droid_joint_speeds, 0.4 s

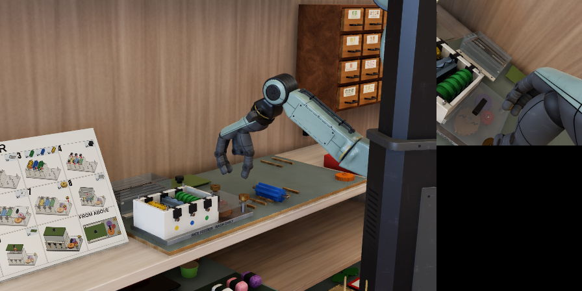R joints -48 -9 133 -7 -87 9, 354 298 140, 1 1 -100, 80 60 1, 43, tips 20 23 149, 31 85 150, 9 86 150, -13 49 79. Torso joints 701. Base. Camera -1117 628 579, 95 -18 -24, -19 -98 1

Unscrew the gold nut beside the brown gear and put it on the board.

[0.07, -0.20, -0.02, 0.06, 0.22, -0.04, 0.68, 0.000, 0.003, -0.001, 0.000, 0.000, 0.000, 0.000, -0.003, -0.001, 0.000, 0.000, 0.000, 0.000, 0.000, 0.000, 0.000]
